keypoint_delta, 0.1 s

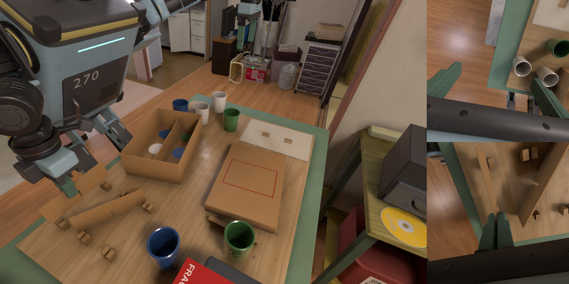R -298 387 284, 0 100 0, 90 0 -44, 3. L 127 211 834, 0 100 0, -44 0 -90, 110. Base. Camera 477, 2 64 77, 100 -4 0

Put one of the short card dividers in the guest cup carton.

R504453505503500498495500501 L500500500 B500500500
